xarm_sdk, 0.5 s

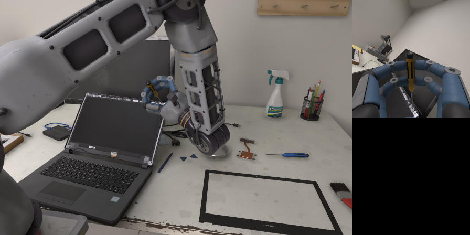R 784 -150 260, 48 80 37, 53 -59 61, 10, tips 18 -13 129, 18 12 129, -18 12 130, -18 -12 130. Base. Camera 45 -363 499, 90 16 -41, 18 -98 1
arm.set_servo_cartesian([784.1, -149.6, 260.2, 58.8, -44.9, 172.2])
arm.set_gripper_position(66)
arm.move_thumb(18.4, -13.5, 129.1)
arm.move_index(18.4, 12.3, 129.2)
arm.move_middle(-18.4, 11.8, 129.7)
arm.move_ring(-18.4, -12.5, 129.8)
base.move(0.0, 0.0, 0.0)

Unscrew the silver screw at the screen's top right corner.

arm.set_servo_cartesian([792.0, -149.7, 251.0, 58.8, -44.9, 172.2])
arm.set_gripper_position(0)
arm.move_thumb(18.4, -6.7, 125.1)
arm.move_index(18.4, 1.9, 123.8)
arm.move_middle(-18.4, -0.3, 123.1)
arm.move_ring(-18.4, 1.2, 121.9)
